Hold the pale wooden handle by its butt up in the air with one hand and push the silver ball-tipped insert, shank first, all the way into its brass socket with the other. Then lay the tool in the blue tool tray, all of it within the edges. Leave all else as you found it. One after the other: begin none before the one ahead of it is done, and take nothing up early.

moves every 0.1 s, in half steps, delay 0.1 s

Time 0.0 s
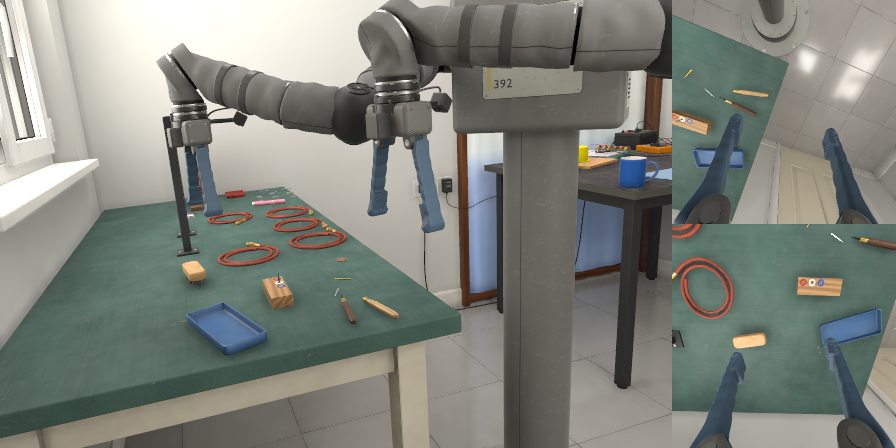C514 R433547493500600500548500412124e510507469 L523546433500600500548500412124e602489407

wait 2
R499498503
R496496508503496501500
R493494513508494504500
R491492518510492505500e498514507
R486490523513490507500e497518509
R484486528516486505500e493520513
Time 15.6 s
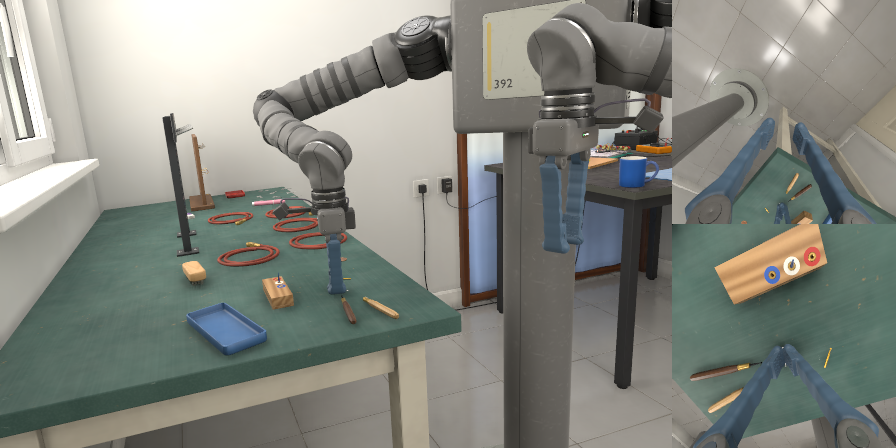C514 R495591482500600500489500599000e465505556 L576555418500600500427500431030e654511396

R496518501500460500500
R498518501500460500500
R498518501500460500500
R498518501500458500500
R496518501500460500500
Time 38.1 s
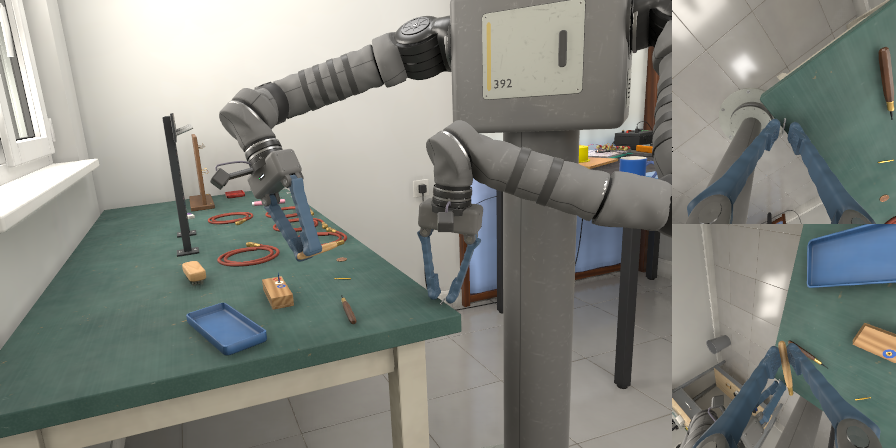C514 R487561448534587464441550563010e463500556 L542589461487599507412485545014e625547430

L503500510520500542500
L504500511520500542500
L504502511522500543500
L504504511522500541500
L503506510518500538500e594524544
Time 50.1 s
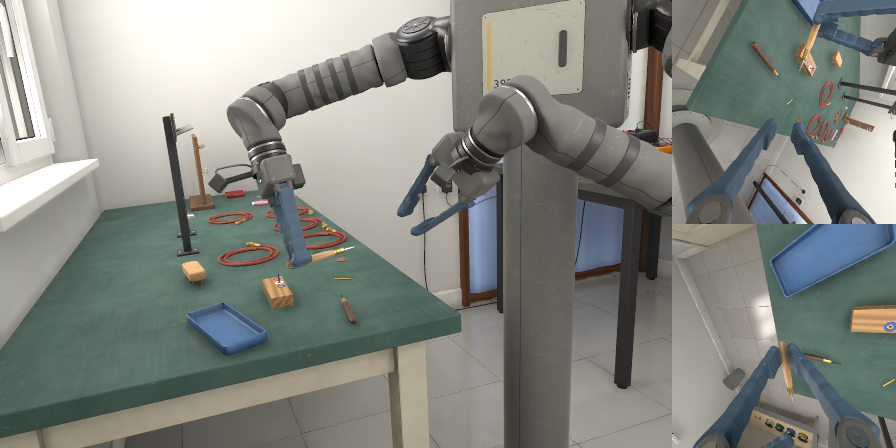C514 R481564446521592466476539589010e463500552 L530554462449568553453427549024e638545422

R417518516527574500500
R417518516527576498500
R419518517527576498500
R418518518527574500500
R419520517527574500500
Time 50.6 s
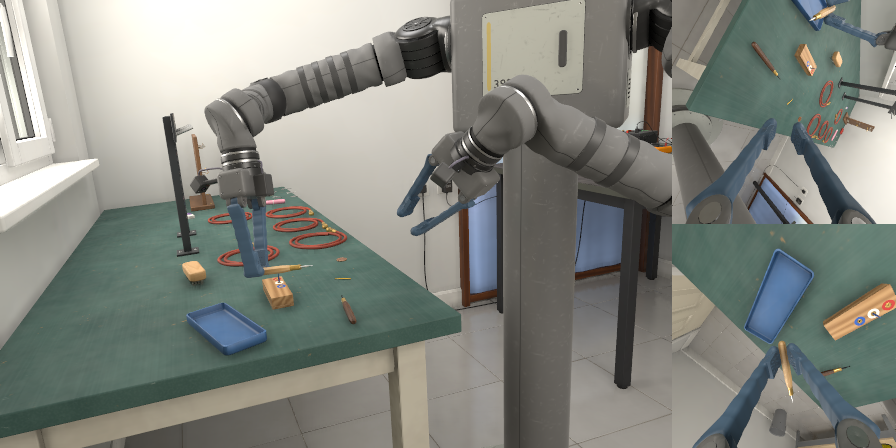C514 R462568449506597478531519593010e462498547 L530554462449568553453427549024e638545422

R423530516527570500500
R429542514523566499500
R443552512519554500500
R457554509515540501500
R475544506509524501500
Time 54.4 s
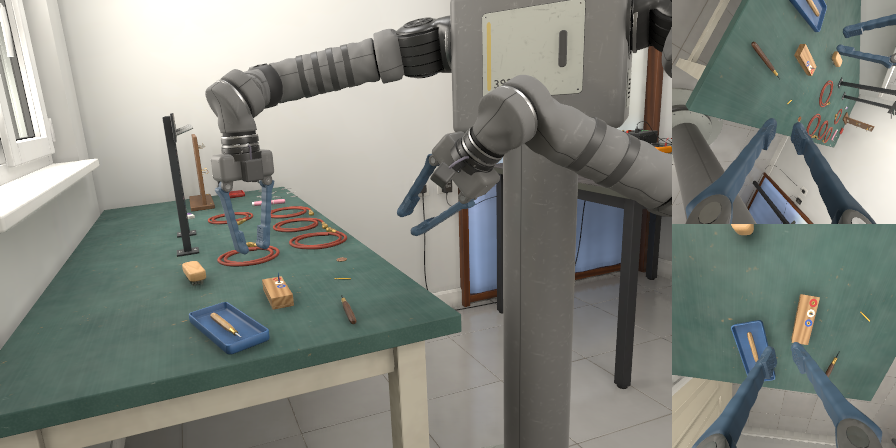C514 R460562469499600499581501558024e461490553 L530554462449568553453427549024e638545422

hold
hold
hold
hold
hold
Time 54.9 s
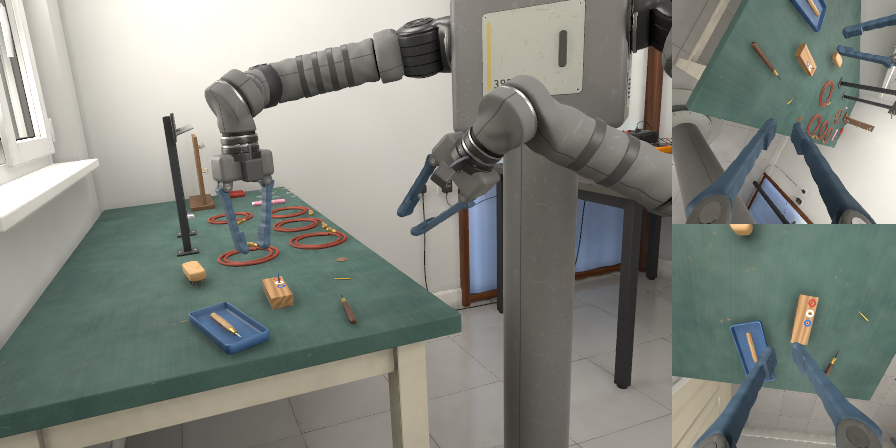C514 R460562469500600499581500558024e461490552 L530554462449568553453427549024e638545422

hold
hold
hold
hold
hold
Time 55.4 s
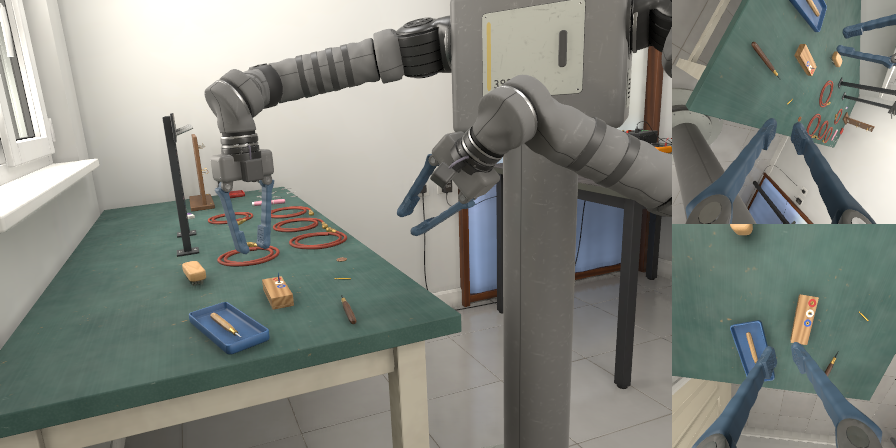C514 R460562469500600499581500558024e461490552 L530554462449568553453427549024e638545422

done
